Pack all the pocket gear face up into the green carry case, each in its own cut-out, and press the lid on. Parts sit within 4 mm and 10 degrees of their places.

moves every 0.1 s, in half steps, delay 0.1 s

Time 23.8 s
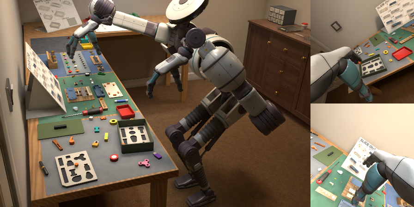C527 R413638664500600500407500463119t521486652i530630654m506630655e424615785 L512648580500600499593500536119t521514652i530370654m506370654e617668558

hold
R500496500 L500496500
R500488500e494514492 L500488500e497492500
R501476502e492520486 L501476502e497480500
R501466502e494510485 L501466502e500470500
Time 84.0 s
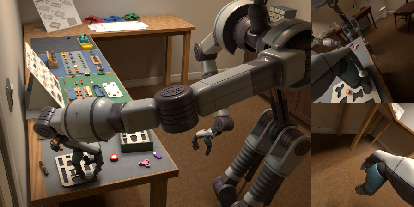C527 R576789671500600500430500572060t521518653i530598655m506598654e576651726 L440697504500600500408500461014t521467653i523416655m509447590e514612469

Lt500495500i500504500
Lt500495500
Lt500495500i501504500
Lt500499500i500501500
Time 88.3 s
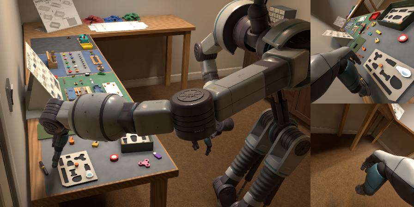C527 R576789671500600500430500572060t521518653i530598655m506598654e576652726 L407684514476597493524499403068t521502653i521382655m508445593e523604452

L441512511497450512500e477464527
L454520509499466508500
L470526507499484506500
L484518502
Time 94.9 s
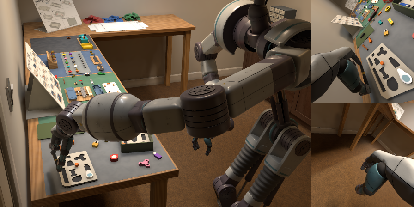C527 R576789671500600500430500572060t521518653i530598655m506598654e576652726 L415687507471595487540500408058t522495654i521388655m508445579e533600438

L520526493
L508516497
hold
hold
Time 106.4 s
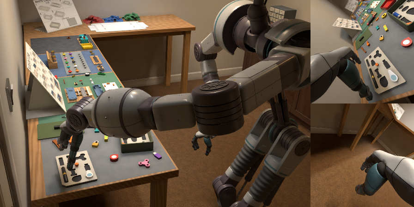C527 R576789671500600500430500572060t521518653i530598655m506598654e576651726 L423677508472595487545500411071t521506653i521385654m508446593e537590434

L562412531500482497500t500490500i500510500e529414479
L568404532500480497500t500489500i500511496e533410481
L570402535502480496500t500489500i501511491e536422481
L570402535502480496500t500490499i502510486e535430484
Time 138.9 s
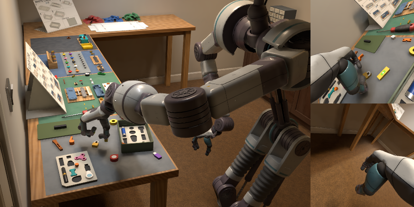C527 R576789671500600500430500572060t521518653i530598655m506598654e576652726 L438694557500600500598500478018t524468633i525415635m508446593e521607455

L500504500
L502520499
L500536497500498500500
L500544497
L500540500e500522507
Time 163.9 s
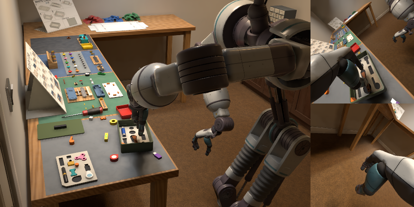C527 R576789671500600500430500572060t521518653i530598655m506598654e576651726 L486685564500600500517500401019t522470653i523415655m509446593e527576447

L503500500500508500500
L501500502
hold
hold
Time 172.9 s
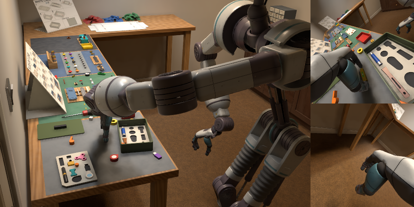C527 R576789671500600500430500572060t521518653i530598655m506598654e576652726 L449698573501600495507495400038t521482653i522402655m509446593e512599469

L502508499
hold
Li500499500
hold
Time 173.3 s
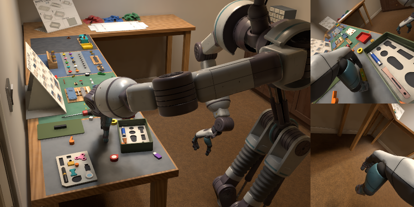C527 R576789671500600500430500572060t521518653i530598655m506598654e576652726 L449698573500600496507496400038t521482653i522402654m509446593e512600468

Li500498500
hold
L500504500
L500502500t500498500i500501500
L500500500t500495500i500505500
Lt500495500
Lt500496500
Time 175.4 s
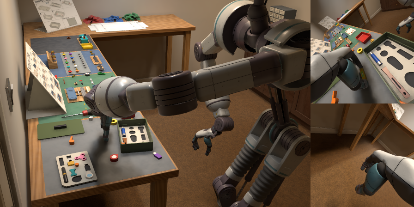C527 R576789671500600500430500572060t521518653i530598655m506598654e576652726 L449698573501600495507495400028t521475653i522408655m509446583e512599469

L500482500
L499460498m500499498
L491436491500498500500e505458489
L483428480500494500500e508454484
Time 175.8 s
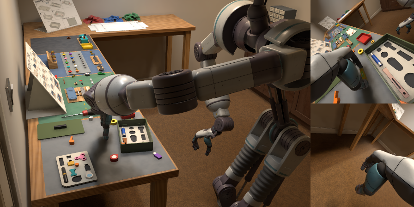C527 R576789671500600500430500572060t521518653i530598655m506598654e576652726 L449693572500600495507495400028t521476653i522409655m509445579e512595467

L460446452500490500500e511472477
L441478426500486500500e512498476
L427496410502484499500e512512476
L421494409500484500500e510510483
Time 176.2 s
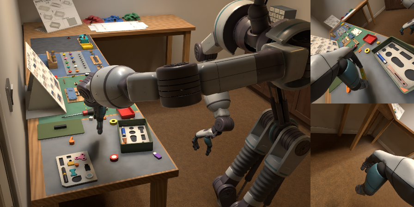C527 R576789671500600500430500572060t521518653i530598655m506598654e576651726 L440684562501600495514495401028t522476653i522409655m509445579e515592463

L427504410500482500500e506516488
L427500414498482501500e505514494
L427498414498482501500e502514499
L429504416498484501500e498518507
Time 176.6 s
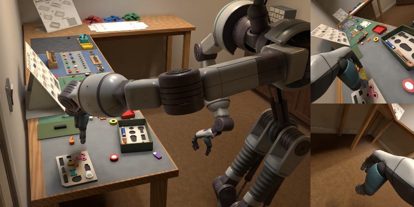C527 R576789671500600500430500572060t521518653i530598655m506598654e576651726 L424684543502600495527495404028t522476653i522409655m509445579e516595461

L437514424500488500500e495522511
L448518439498490501500
L467526462498494501500
L483520480
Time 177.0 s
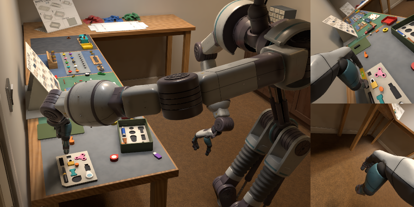C527 R576789671500600500430500572060t521518653i530598655m506598654e576652726 L412687528503600496535495406028t521476653i522409655m509445579e515601464

L494514492
L498508497
hold
hold
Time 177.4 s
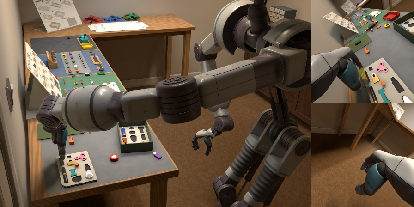C527 R576789671500600500430500572060t521518653i530598655m506598654e576652726 L410689527502600496535495407028t522476653i522409655m509445579e515602464

hold
hold
L496518501
L494534502
L495538504
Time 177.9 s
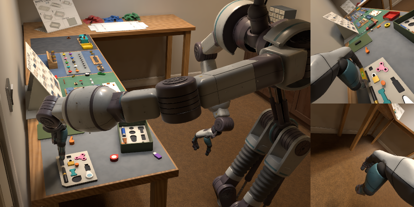C527 R576789671500600500430500572060t521518653i530598655m506598654e576652726 L410692526502600495535495407028t521476653i522409655m509445579e514605466

L497524502
L500512500
L502508499
hold
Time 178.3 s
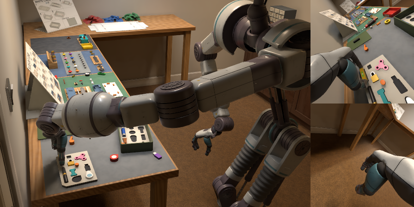C527 R576789671500600500430500572060t521518653i530598655m506598654e576652726 L410697527502600495535495407028t522476653i522409655m509445579e514607467

hold
L500502500
hold
hold
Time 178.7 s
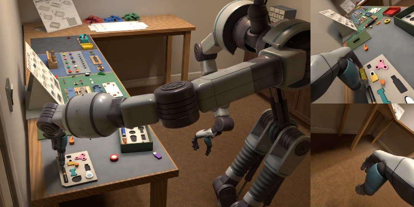C527 R576789671500600500430500572060t521518653i530598655m506598654e576652726 L409697527502600495535495407028t522476653i522409655m509445579e514607467

L500498500e498492501
hold
L501498502
hold
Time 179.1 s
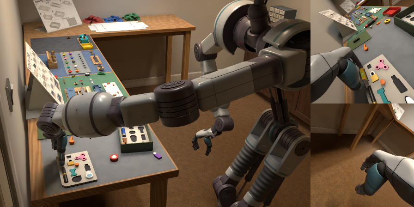C527 R576789671500600500430500572060t521518653i530598655m506598654e576651726 L409696527502600495535495407028t522476653i522409655m509445579e514606467

L502500499
L502500499
hold
L500502500
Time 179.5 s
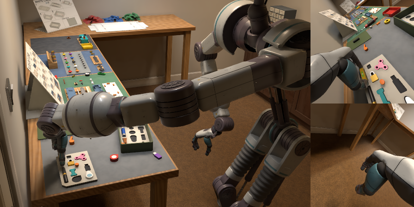C527 R576789671500600500430500572060t521518653i530598655m506598654e576652726 L410697527502600495535495407028t522476653i522409655m509445579e514606467

L500502500
hold
hold
hold
Lt500495499i500505499
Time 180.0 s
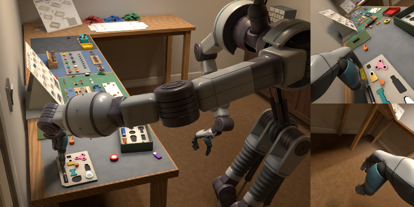C527 R576789671500600500430500572060t521518653i530598655m506598654e576651726 L410697527502600495535495407029t521477653i522408655m509445579e514607467

Lt500501500i500501500
Li500499500
hold
Lt501500500i500498500
Lt500501500
Lt500504500i500496500
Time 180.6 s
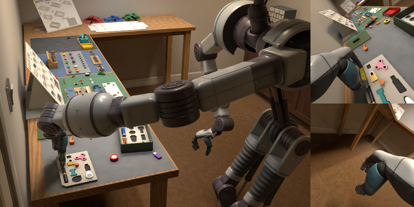C527 R576789671500600500430500572060t521518653i530598655m506598654e576651726 L410697527502600495535495407031t522478654i522407655m509445579e514607467

Lt500503500i500495500
hold
Lt500502500
Lt500503500i500501500
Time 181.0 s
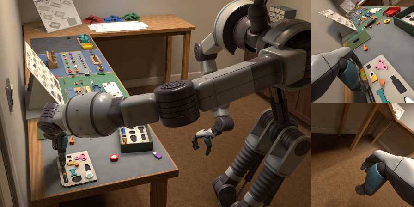C527 R576789671500600500430500572060t521518653i530598655m506598654e576652726 L410697527502600495535495407035t522479653i522402655m509445579e514607467

Li500502500
hold
hold
Lt500502500
L500490500
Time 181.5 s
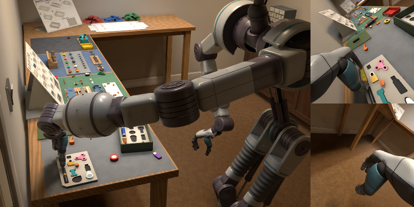C527 R576789671500600500430500572060t521518653i530598655m506598654e576652726 L410697527502600495535495407036t522481653i522404655m509445579e514607467

L500472500
L510450500500498500500m500500502
L527440503500492500500t500499500m500501507e520446456
L556448506501482502500t500496500i500503500m500501514e535432430
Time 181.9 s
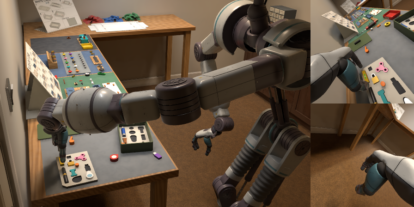C527 R576789671500600500430500572060t521518653i530598655m506598654e576652726 L412688527502600495537495407037t522482653i522404655m509446582e516600462

L590472511504472502500t500495500i500505500e551428413
L614492513504466502500t500495500e557420416
L619498514504464502500t500495500i500504500e553404437
L607498514504468502500t500500499i500501500e538398464
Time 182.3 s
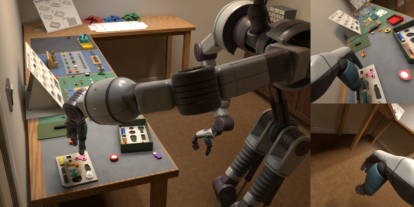C527 R576789671500600500430500572060t521518653i530598655m506598654e576651726 L433685530501600497558497418028t522476653i522409655m509446593e526582446

L584500513506474501500t500497499i501504499m500500499e523410488
L565504512504480499500t500499500i500501500m500499500e508414511
L558500508502482499500t500499500e507430512
L560504508502482499500t500497500i500504500m500500499e516472491
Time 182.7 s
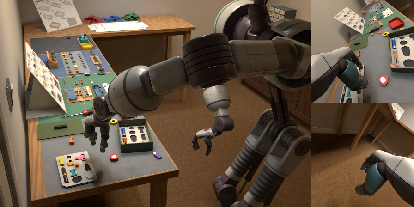C527 R576789671500600500430500572060t521518653i530598655m506598654e576651726 L448684532500600499570499428026t522475653i522410654m509446593e530563446

L566516509502484499500t500501500i500499500m500500499e532540452
L558518508503486500500t499500500i500499500m500500501e536568441
L538520502m500500501e527558458
L520516503500496500500t500499500e511530482
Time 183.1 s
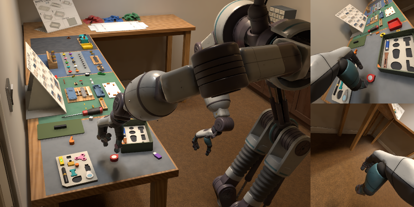C527 R576789671500600500430500572060t521518653i530598655m506598654e576652726 L460688533500600500577500436026t521474653i522410654m509446593e536573437

L506510505
L504508505
hold
hold
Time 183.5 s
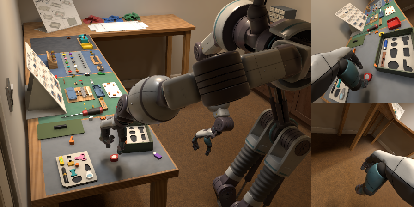C527 R576789671500600500430500572060t521518653i530598655m506598654e576652726 L461689534500600500577500436025t521474653i522410654m509446593e536575436

hold
hold
L500520500
L500538500
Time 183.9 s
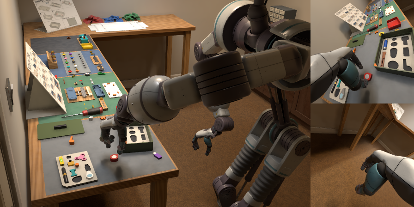C527 R576789671500600500430500572060t521518653i530598655m506598654e576652726 L461690534500600500577500436025t521474653i522410654m509446593e536576436

L500546500
L500538500
L501528502
L500520500
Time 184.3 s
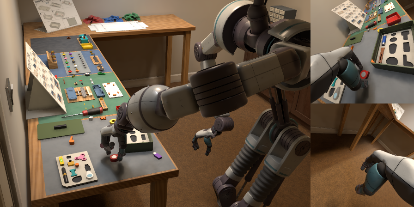C527 R576789671500600500430500572060t521518653i530598655m506598654e576652726 L461698534500600500577500436025t521474653i522410654m509446593e535583436

L500510500e498506501
Le500502500
L502506499
hold
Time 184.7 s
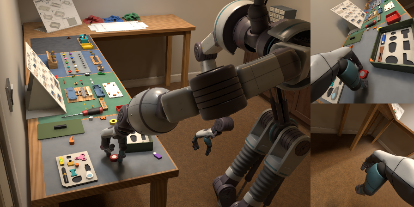C527 R576789671500600500430500572060t521518653i530598655m506598654e576652726 L461699534500600500577500436025t521474653i522410654m509446593e535584436

hold
L500504500
L500502500t500499500
Lt500496500i500504500
hold
Lt500496500
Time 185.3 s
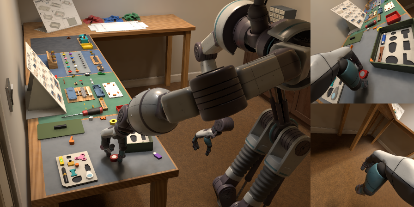C527 R576789671500600500430500572060t521518653i530598655m506598654e576652726 L461699534500600500577500436022t522472653i522411655m509446593e535584436

L502502499t500497500i501504500
Lt500497500i501504500
Lt500497500i501504500
Li500505500
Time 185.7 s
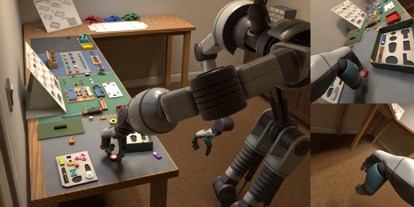C527 R576789671500600500430500572060t521518653i530598655m506598654e576652726 L461699534500600500577500436017t522468653i523414655m509446593e535584436

Lt500497500
Lt500499500i500502500
Lt500495499i501505499m500500497
Lt500492498i501509498m500501496
Lm500501496
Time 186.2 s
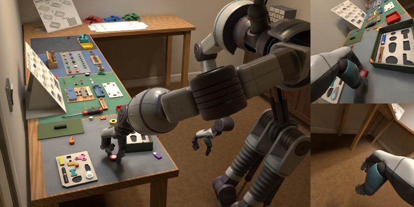C527 R576789671500600500430500572060t521518653i530598655m506598654e576652726 L461699534500600500577500436016t522467653i523416655m509446592e535584436

Lt500491498i501510498m500500496
Lm500500496
Lm500500496
Lm500500496
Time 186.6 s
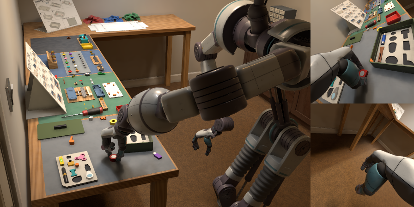C527 R576789671500600500430500572060t521518653i530598655m506598654e576652726 L461699534500600500577500436014t521466653i523416655m509446586e535584436

hold
Lm500500496
L500500497
L500484497
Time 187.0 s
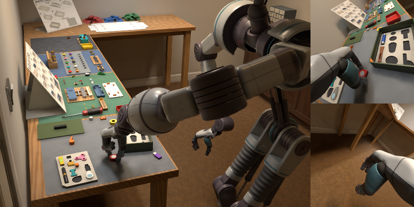C527 R576789671500600500430500572060t521518653i530598655m506598654e576652726 L461699534500600500577500436014t521466653i523416655m509446581e535584436

L499462498500498500500t501493499i501508498m500499498
L494436495t501494499i501507498m500498499e516468488
L487428485499496498500t501497499i501504499e521466485
L462444458499490498500t501496499m500500502e519470486
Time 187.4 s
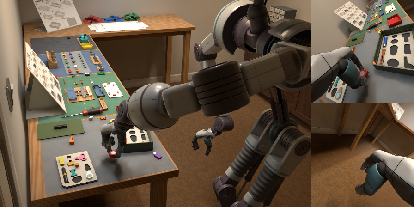C527 R576789671500600500430500572060t521518653i530598655m506598654e576651726 L460690533500600500578500437015t521467653i523417655m509445579e538578434

L439470433500484500500m500501503e511476495
L425494418500480500500t501495499m500501503e505488496
L421496416500480500500m500500502e507510492
L424502417500480500500e509536486
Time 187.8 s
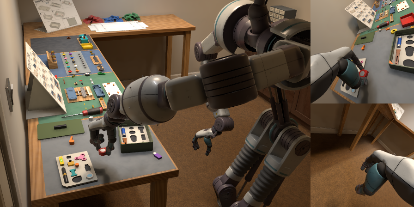C527 R576789671500600500430500572060t521518653i530598655m506598654e576652726 L448684520500600500584500446015t522467653i523417655m509446582e540576433

L425500418500480503500i500505499e504530492
L439516430498484501500t500494499i500506499m500500499e494522502
L451520447498488501500t501493499i501507499m500500498e490518507
L468526466t501492499m500499497e490518507
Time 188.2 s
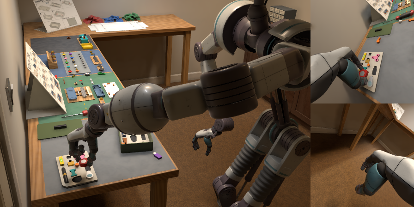C527 R576789671500600500430500572060t521518653i530598655m506598654e576652726 L434686504501600500590500457015t522467653i523417655m509445582e539581433

L481524481t501491498i501509498e494514505
L494518492t501492498i501508498m500499498
Lt500495499i500505499
L499500498t500496499i500504499m500501502
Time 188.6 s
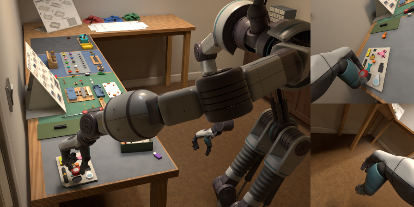C527 R576789671500600500430500572060t521518653i530598655m506598654e576652726 L430690500500600500591500459015t522466653i523417655m509444579e538584433

Lm500501503
Lm500501503
Lm500500502
L501504502
